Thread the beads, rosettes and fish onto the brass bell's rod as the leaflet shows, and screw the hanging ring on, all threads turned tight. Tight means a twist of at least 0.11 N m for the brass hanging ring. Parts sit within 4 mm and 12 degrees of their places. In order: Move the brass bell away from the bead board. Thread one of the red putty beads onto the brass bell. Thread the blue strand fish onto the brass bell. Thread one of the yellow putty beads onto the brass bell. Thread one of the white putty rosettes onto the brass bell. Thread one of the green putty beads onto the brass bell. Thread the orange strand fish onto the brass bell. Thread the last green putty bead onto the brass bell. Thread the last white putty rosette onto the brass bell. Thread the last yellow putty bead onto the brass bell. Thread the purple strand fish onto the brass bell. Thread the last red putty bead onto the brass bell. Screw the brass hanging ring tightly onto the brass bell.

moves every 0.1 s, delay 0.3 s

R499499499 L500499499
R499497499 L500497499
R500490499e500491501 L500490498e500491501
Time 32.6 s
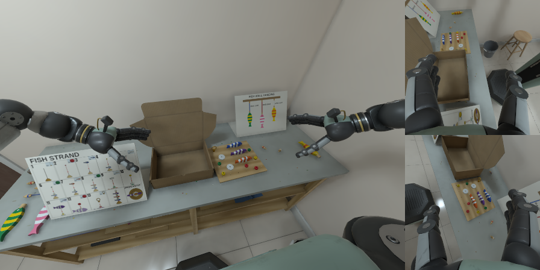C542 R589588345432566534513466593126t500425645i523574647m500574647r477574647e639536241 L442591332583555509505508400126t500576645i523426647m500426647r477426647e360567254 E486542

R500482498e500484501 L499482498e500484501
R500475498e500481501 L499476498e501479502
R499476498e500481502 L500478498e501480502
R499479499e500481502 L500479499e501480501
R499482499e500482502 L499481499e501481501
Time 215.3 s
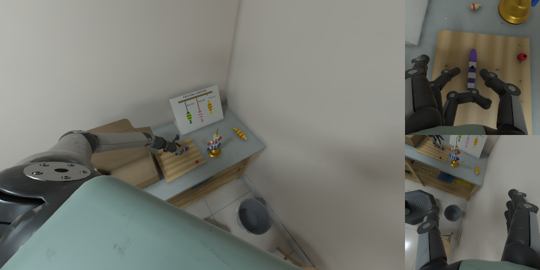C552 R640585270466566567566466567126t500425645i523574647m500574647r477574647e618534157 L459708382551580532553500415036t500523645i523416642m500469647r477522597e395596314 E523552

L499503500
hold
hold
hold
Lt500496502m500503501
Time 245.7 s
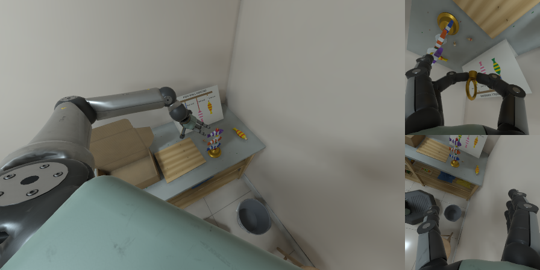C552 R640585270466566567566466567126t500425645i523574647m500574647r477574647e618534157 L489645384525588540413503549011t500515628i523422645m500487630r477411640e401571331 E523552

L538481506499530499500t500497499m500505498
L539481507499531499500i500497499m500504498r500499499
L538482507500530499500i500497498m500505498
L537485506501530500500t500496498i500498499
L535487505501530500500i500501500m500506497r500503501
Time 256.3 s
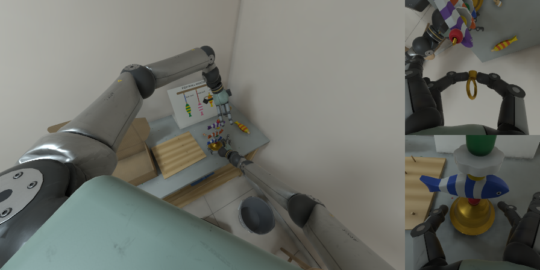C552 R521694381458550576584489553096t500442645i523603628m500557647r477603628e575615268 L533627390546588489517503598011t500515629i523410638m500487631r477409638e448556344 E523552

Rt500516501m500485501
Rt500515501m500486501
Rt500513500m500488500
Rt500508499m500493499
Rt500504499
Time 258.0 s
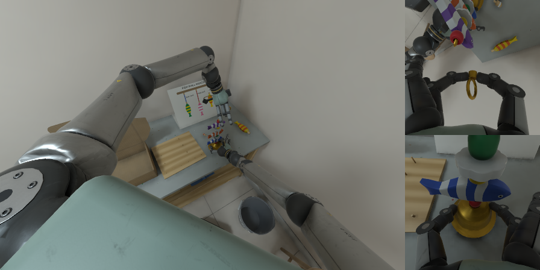C552 R520694381458550576584490553059t500462645i523603628m500539647r477603628e575615268 L531627389545588490517503598011t500515629i523410638m500487631r477409638e444557345 E523552

L484501490
L490503493
L496504496
L500503498
L500501498
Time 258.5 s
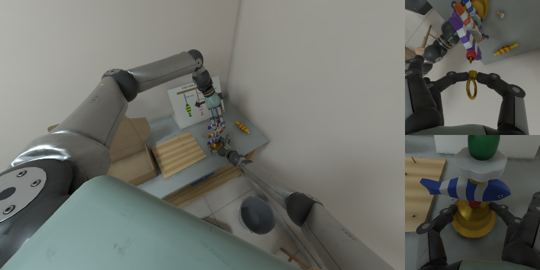C552 R521694381458550576584489553059t500462645i523603628m500539647r477603628e575615268 L523628385546588490517502598011t500515629i523410638m500487631r477409638e433559344 E523552

L500500498
hold
hold
hold
hold
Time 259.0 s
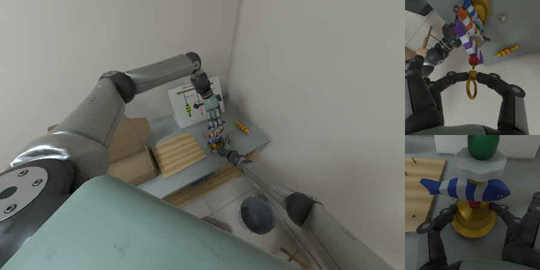C552 R521694381458550576584489553059t500462645i523603628m500539647r477603628e575615268 L521629384546588489517503598011t500515629i523410638m500487631r477409638e432560343 E523552

hold
L502498498
L503498498
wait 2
Lt500497498m500503499
hold
L499501499
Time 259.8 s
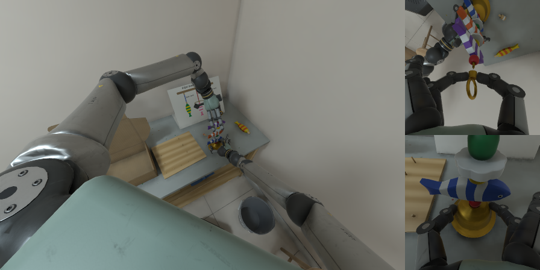C552 R521694381458550576584489553059t500462645i523603628m500539647r477603628e575615268 L522629384546588489517503598011t500515629i523410638m500487631r477409638e432560343 E523552

L498502499
L499503499
L500503499
L501504499
L501504498
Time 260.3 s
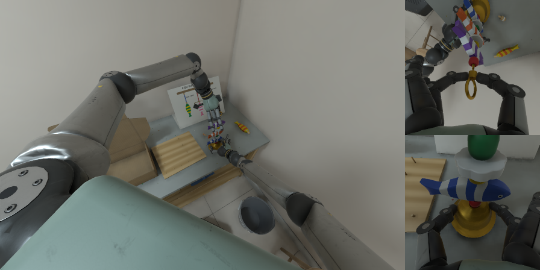C552 R521694381458550576584489553059t500462645i523603628m500539647r477603628e575615268 L521630384546588489517503598011t500515629i523410638m500486631r477409638e432560343 E523552

L500504498
L500502499
L500501499
L500501498
L500501498
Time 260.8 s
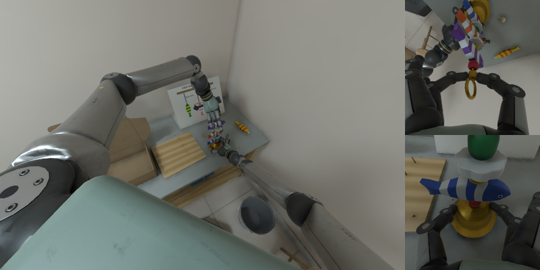C552 R521694382458550576584489553059t500462645i523603628m500539647r477603628e575615268 L521633384546588489517503598011t500515629i523410638m500486631r477409638e432561343 E523552

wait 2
Lt500499499m500502499
Lt500499500m500501500
Lt500501500m500499500
hold
Lt500501500m500499500
Lt500502500m500498500
Lt500505500m500495500
Lt500510500i500494496m500492500r500495496
Lt500511500i500492495m500490499r500492494
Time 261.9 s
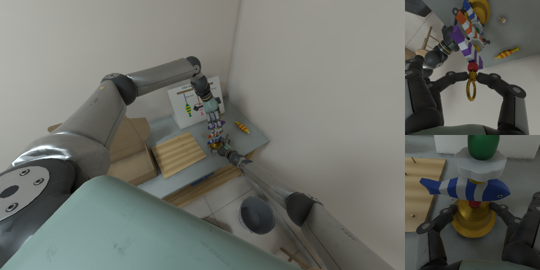C552 R521694382458550576584489553059t500462645i523603628m500539647r477603628e575615268 L521633384546588489517503598014t500517629i523410638m500485631r477409638e432562343 E523552

Lt500511500i500491493m500489499r500491493
Lt500509501i500493495m500491499r500493495
Lr500496496
Li500497498
Lm500499500r500498498
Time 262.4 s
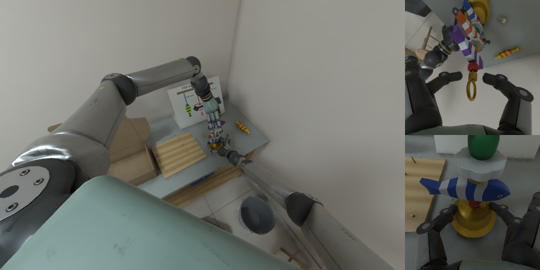C552 R521694382458550576584489553059t500462645i523603628m500539647r477603628e575615268 L521633384546588489517503598037t500528629i523401632m500473631r477401632e432562343 E523552

L501499499500500501500t500500499r500498498
L501497499501500505500
L501495498503500511500
L502494497504500517500e533472504
L502493498505500521500r500497498e545463503
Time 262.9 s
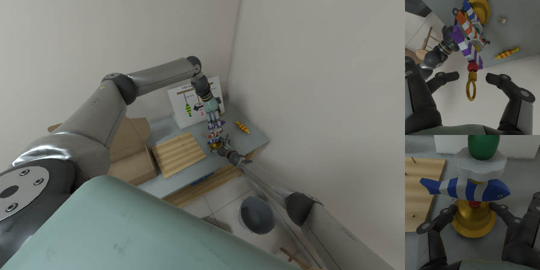C552 R521694382458550576584489553059t500462645i523603628m500539647r477603628e575615268 L521633384543589490517503598046t500532629i523398630m500469630r477402633e434560344 E523552

L501491499506499523500e554463498
Re498497504 L500492498504496521500r500496496e552470495
L500494499503489515500r500497497e542477493
L501496499501478509500e528482493
L500497499500464504500e517486495
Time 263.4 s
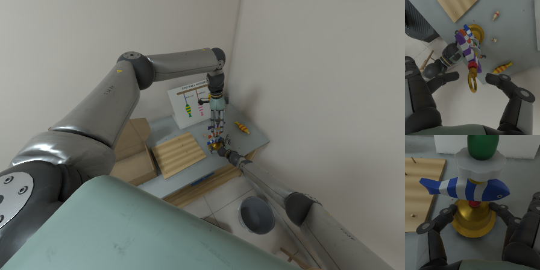C552 R521695382458550576584490553059t500462645i523603628m500539647r477603628e575614269 L520630384509600498514501599045t500532629i523398630m500469630r477400631e455544344 E523552

L499498499500454501500e509489497
L500500498500448500500e505497499
L501500498500447500500e505501499
L500500499500446500500e505500499
L501499499500445500500e505501499
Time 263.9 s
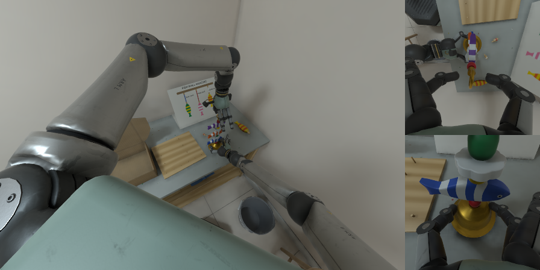C552 R521695382458550576584489553059t500462645i523603628m500539647r477603628e575614269 L520629384501600500446500584045t500532629i523398630m500469630r477398629e462537342 E523552

L500499499500446500500e505503500
L500499499500447501500e505502499
L499499499500447501500e504502499
L500499499501447500500e505501499
L500499499501447500500e505500499
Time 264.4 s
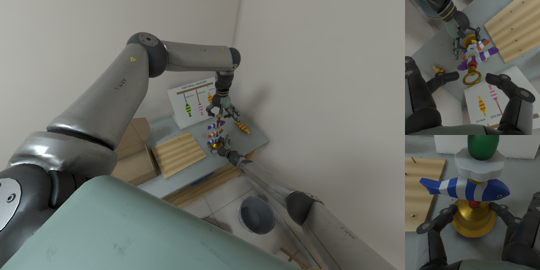C552 R521695382458550576584489553059t500462645i523603628m500539647r477603628e575614269 L520629384500600500400500497045t500532629i523398630m500469630r477398629e463536342 E523552

L500499499500447500500e505501499
L500499499500445500500e504504500
L500500498500447500500
L499500498500449500500e502509501
L499500498500456500500
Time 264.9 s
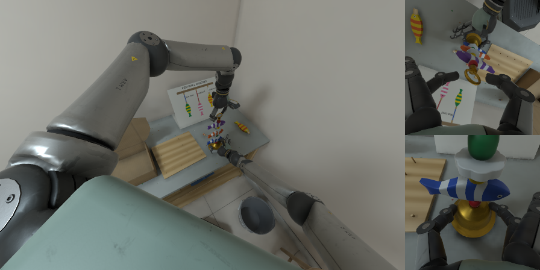C552 R521694382458550576584489553059t500462645i523603628m500539647r477603628e575614269 L520629385499600500450500413045t500532629i523398630m500469630r477398629e463536342 E523552

L500498499500469500500
L500499499500483500500
L500500498500493500500
hold
hold
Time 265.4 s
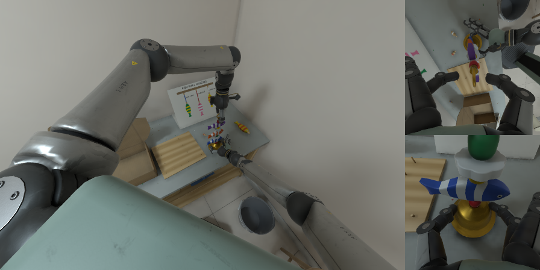C552 R521694382458550576584489553059t500462645i523603628m500539647r477603628e575614269 L520629385500600499516500401045t500532629i523398630m500469630r477398629e463540342 E523552

L500499499
hold
R501502500
R501504500
Rt500499500m500499500
Rt500498500m500498500
Rt500497501m500496500
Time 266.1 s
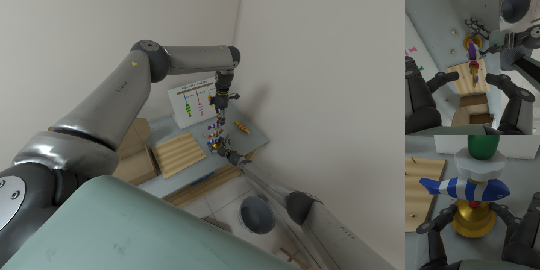C552 R521695382458550576584489553059t500462645i523603628m500539647r477603628e575614269 L520629385500600499519499402045t500532629i523398630m500469630r477398629e463540343 E523552

Rt500500501m500494500
Rt500504501m500493500 Lt500495500m500503500
Rt500508500m500492500 Lt500493500m500505500
hold
R500500498 Lm500505500
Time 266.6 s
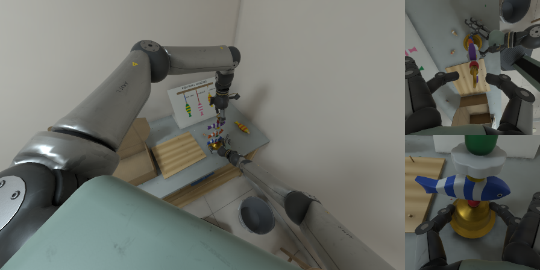C552 R521695382458550576584489553064t500456645i523603628m500539647r477603628e574614269 L520630385500600499519499402045t500532629i523398630m500469630r477398629e463540342 E523552

Lt500497500m500505500
Lm500505500
L500499498t500498500m500505500
Lt500497500m500505500
Lt500497500m500505500
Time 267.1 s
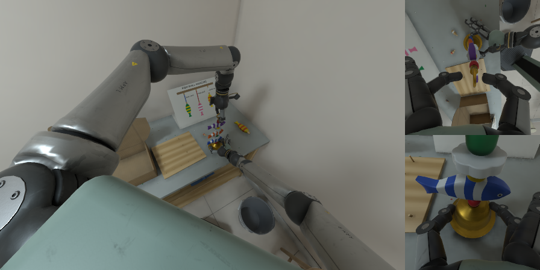C552 R521695382458550576584489553063t500458646i523603628m500539647r477603628e574614269 L520629385500600499519499402031t500525629i523398630m500477630r477398629e463540343 E523552

Lt500496500m500505500
Lt500496500m500505500
Lt500496500m500505501
Lt500496499m500505500
Lt500496499m500505500
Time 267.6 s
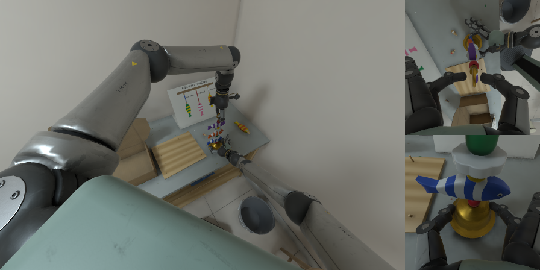C552 R521695382458550576584489553063t500458646i523603628m500539647r477603628e574614269 L520629385500600499519499402020t500522629i523398630m500484630r477398629e463540343 E523552

Lt500496500m500505500
Lt500496500m500505500
Lt500496500m500505500
Lt500495500m500504500
Lt500495500m500503500
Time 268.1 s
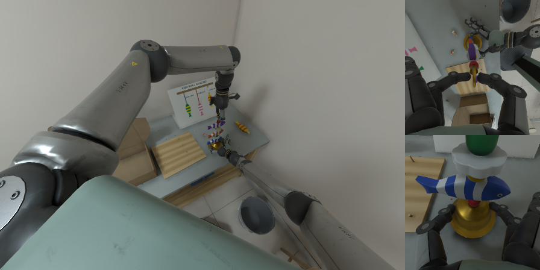C552 R521695382458550576584489553063t500458646i523603628m500539647r477603628e574614269 L520629385500600499519499402009t500517629i523398630m500490631r477398629e463540343 E523552

Lt500495500
L500499498501503500500t500495500
L500499499501511500500t500496497i500501500m500507496r500501501
L500500499500523500500t500492494i500503503m500514490r500505504
L500500499500538500500t500489490i500506505m500520484r500506505
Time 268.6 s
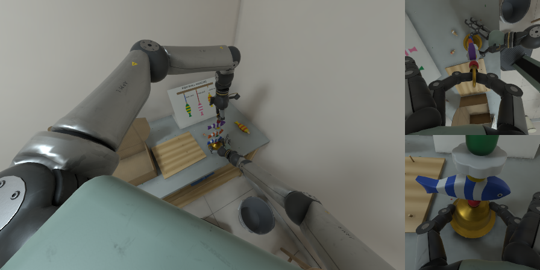C552 R521695382458550576584489553063t500458646i523603628m500539647r477603628e574614269 L520629385500600499519499402000t500512630i523398630m500495631r477398629e463540343 E523552

L500499500500549500500i500507505m500517487r500506505e507490497
L500499500500554500500t500488492i500507505m500517488r500506505
L500499499500555500500i500507505r500507505
L500499499500556500500i500507504r500507505e506488496
L500499499500556500500i500507504r500507504
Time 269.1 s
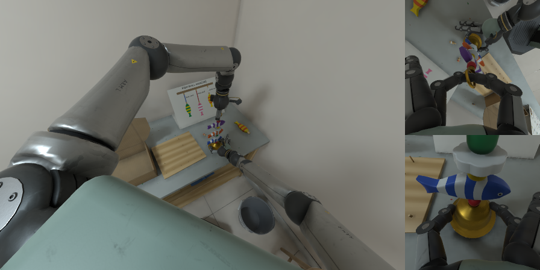C552 R521695382458550576584489553063t500458646i523603628m500539647r477603628e574614269 L520629385499600500455500411000t500510628i523406636m500498629r477404634e463536342 E523552

L500499499500557500500i500505503r500507504
L500498499500556499500i500506503r500507504e504495498
L500498499500556499500r500507504e502498499
Rm500497499 L500499499500556500500t500489493r500506503e503503500
Rm500496499 L500500498500556500500i500504501
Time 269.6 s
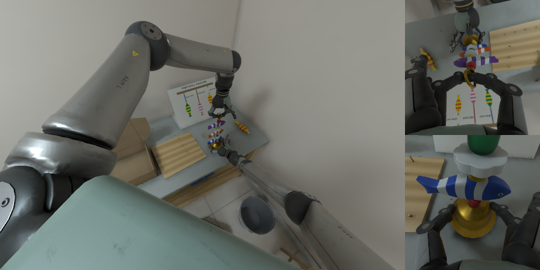C552 R521695382458550576584489553063t500458646i523603628m500540647r477603628e574614269 L520630384500600500400500497000t500510628i523415642m500498629r477414641e464530340 E523552

L500500497500556500500i500503501r500503501e504500499
Rm500493499 L500499497500557500500m500516488r500502501e503502500
Rm500491499 L499500497500556500500e503502500
Rm500489499 L499500498500557500500e504500499
L499500498500557500500e504501499
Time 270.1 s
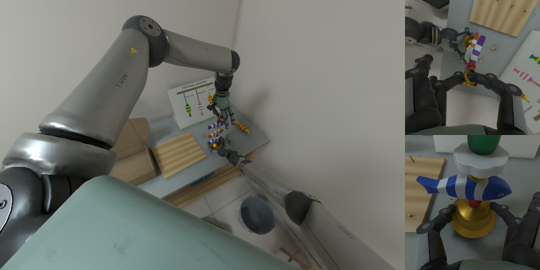C552 R521695382458550576584489553064t500459646i523603628m500541647r477603628e574614269 L520629384501600500441500580000t500510628i523422645m500498629r477421645e464528340 E523552

L499500499500556500500e503504500
L498500499500556500500e503503500
L498500499500556500500e503503500
L499500499500556500500e504502499
L499500499500557500500e504502499
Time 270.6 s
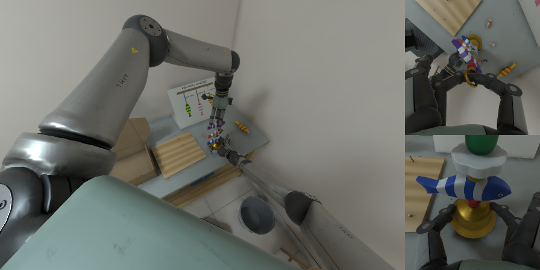C552 R521695382458550576584489553063t500459646i523603628m500540647r477603628e574614269 L520629384501600499552500585000t500510628i523422645m500498629r477422645e465528340 E523552

L499500499500555500500e503504500
L499500499500557499500e502505501
L499499500500555499500e502505501
L499499499500553500500e503507501
L500499499500546500500
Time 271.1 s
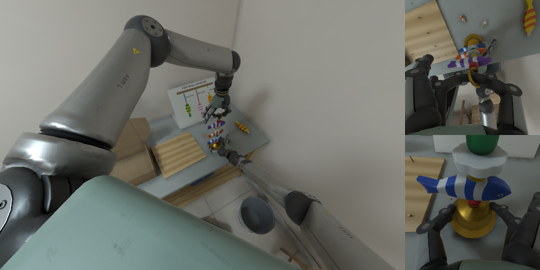C552 R521695382458550576584489553063t500458646i523603628m500540647r477603628e574614269 L520629384500600499600500495000t500510628i523422645m500498629r477422645e465529340 E523552

L500499499500533500500
L500499498501520500500
hold
Lt500489493
L499500499500500500500
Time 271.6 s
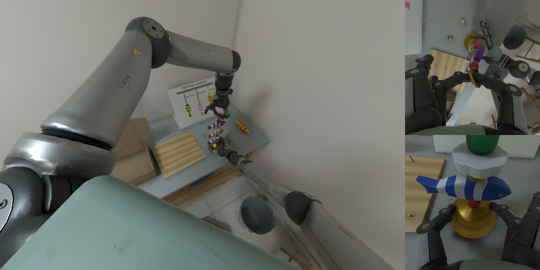C552 R521695382458550576584489553063t500458646i523603628m500539647r477603628e574614269 L520629385499600499565500424000t500510628i523422645m500498629r477422645e466528339 E523552

hold
hold
R500502498
R500503498
R500503498
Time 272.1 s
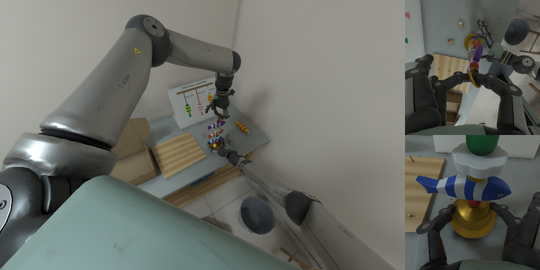C552 R521695382458550576584489553063t500458646i523603628m500539647r477603628e574614269 L520629385499600500563500422000t500510628i523422645m500498629r477422645e466528339 E523552

hold
hold
L499499498500506500500
L499499498500512500500
L499500499500514500500
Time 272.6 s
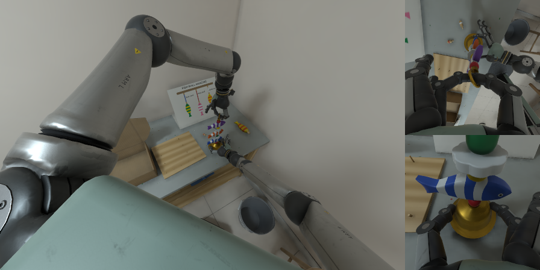C552 R521695382458549576584489553063t500458646i523603628m500540647r477603628e573614269 L520629385499600500563500422000t500510628i523422645m500498629r477422645e466528339 E523552

Rm500497500 L499500499500513500500
Rm500495500 L500499499500508499500
Rm500493500
Rm500490500
Rm500488500 L499500498
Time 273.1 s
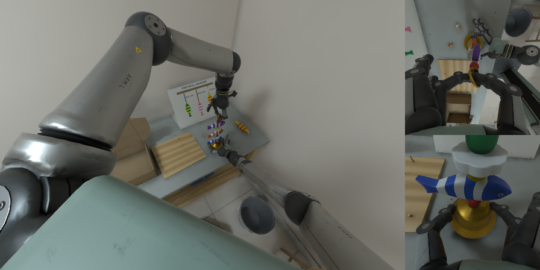C552 R520695382458549576584489553064t500459646i523603628m500541647r477603628e573614269 L520629385499600500545500411000t500510628i523422645m500498629r477422645e467527339 E523552

Rm500487499
Lt500497498i500494497m500506494r500494497
Lt500510501i500483491m500487500r500486492
Lt500520502i500481488m500475501r500482490
Lt500522501i500485490m500477502r500484489
Lt500520500i500489492m500481502r500487490
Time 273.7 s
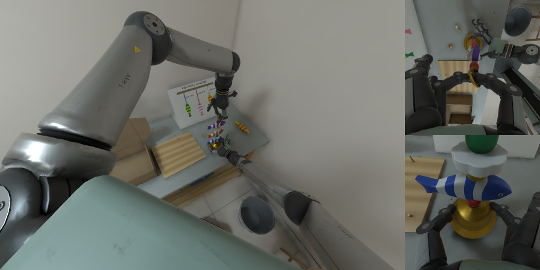C552 R521695382458549576584489553063t500458646i523603628m500540647r477603628e573614269 L520629385500600500545500411000t500511628i523415642m500496628r477417642e466526339 E523552

Lt500514500
Lt500505500
L500499499500499500500t500501501m500498500
L500499499500492500500t500499501
L500499499500483500500
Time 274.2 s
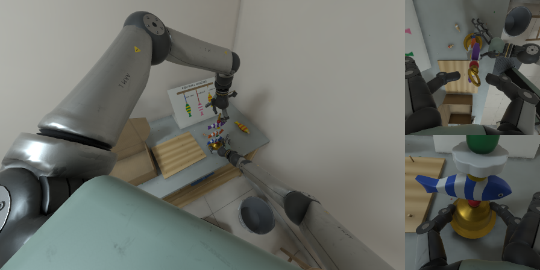C552 R521695382458549576584489553063t500458646i523603628m500540647r477603628e573614269 L520629385500600500545500411047t500534628i523398630m500470631r477398629e466527339 E523552

L499499499500469500500
L500499499500456501500t500499500
L500500498500449501500
L500500498500446500500
L499499499500445500500
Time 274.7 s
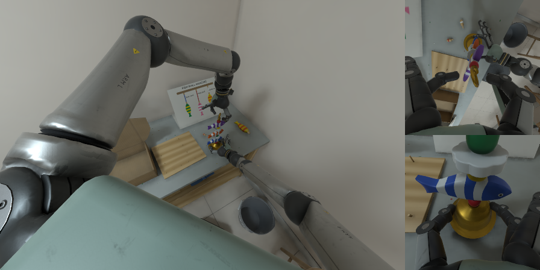C552 R521695382458549576584489553063t500458646i523603628m500540647r477603628e573614269 L520629385500600499580500440046t500533629i523399630m500469631r477397629e465530340 E523552

L499499499500445500500
L500500497500445501500e501508501
L500500498500445501500
L501499498501445500500e504502500
L501499499500446500500e503498499
